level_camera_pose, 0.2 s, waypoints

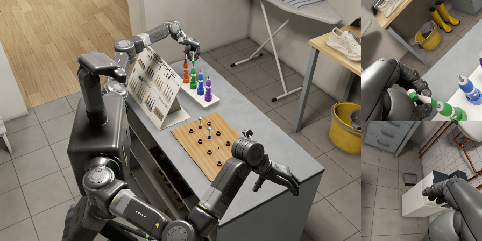R 271 1009 764, 0 100 0, 100 0 4, 96, tips 15 -12 123, 21 106 124, 4 106 125, -13 107 122, -28 104 102. L 34 1174 1755, 2 100 -4, -96 1 -29, 3, tips 15 -36 124, 24 -57 125, 6 -52 125, -10 -43 56, -22 -41 51. Base. Camera 1398, -2 68 73, 100 3 0
R568752441500600500600500504096t500500500i500500500m500500500r500500500l500500500 L509793689502600496404501471003t500500500i500500500m500500500r500500500l500500500 B500500500

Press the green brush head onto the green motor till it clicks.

L509795688502600496404501471000t501489497i498509497m500502500
